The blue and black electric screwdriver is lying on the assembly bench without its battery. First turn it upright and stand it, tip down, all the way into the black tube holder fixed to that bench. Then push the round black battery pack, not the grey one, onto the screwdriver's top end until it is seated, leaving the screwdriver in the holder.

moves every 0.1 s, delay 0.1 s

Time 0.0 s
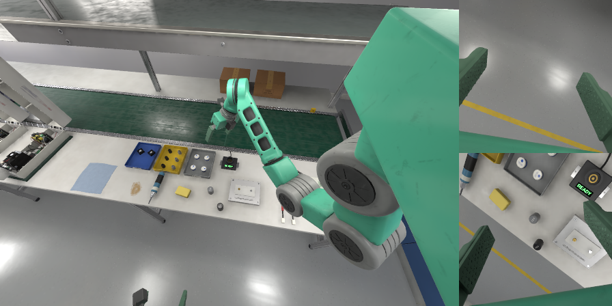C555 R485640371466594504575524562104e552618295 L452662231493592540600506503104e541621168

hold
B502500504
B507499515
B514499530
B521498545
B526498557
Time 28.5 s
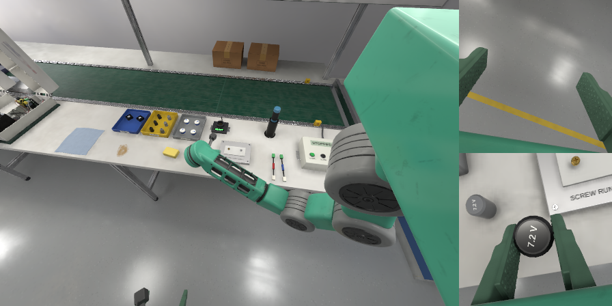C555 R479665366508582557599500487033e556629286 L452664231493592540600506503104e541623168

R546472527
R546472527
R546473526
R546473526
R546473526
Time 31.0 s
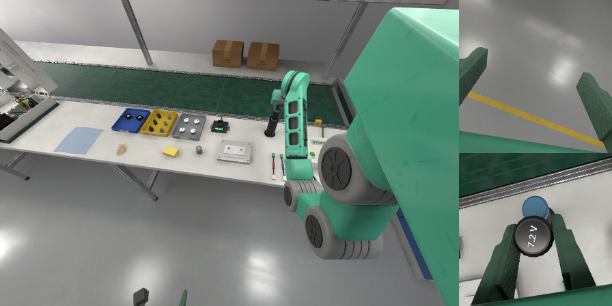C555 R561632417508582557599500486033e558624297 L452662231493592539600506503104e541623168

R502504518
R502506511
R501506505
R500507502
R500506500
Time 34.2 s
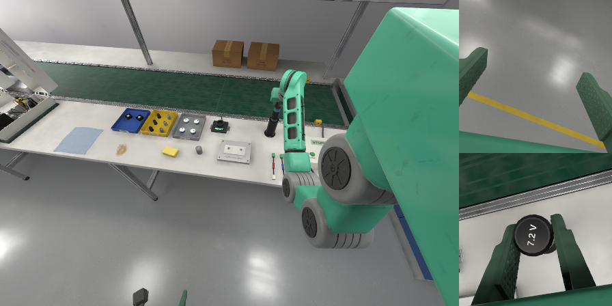C555 R563635425508582557599500486033e558624303 L452662231493592540600506503104e541623168

hold
hold
hold
hold
hold
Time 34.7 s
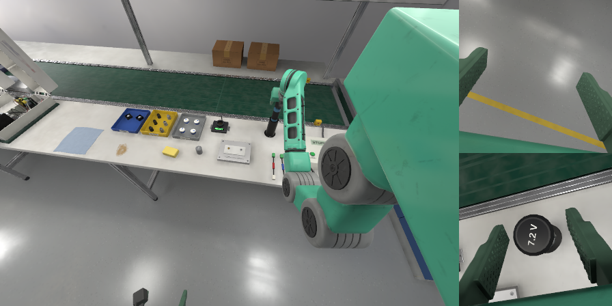C555 R562635425508582557599500486069e558624303 L452662231493592540600506503104e541623168

hold
R499496495
R498488487
R496477477
R495469468
R494464463
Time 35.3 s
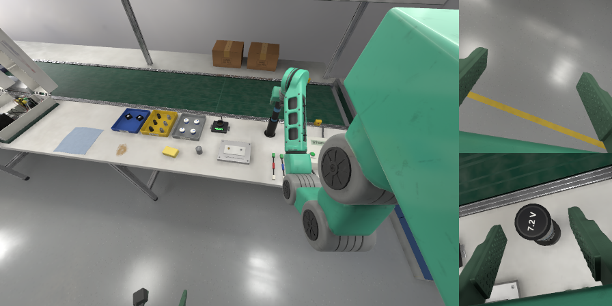C555 R562631420507582557599501486070e558624301 L452662231493592539600506503104e541623168

R494463461
R495468466
R497474474
R498484484
R499492493
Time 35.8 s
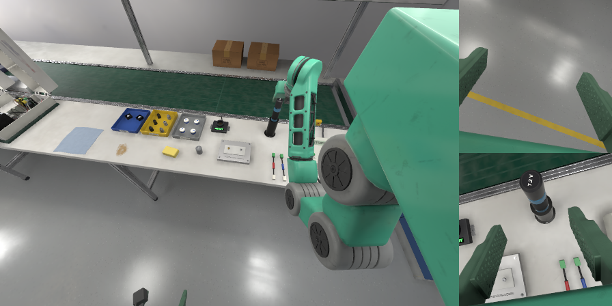C555 R559615404507582557599501486070e558621293 L452662231493592539600506503104e541623168

hold
hold
hold
hold
hold
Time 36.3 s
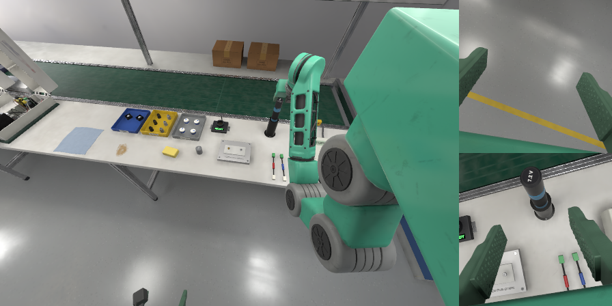C555 R559613402507582557599501486070e558620292 L452662231493592540600506503104e541623168

hold
hold
hold
hold
hold
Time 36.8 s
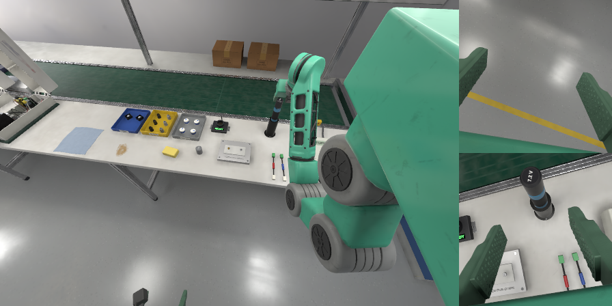C555 R559613402507582557599501486070e558620292 L452662231493592540600506503104e541623168

done
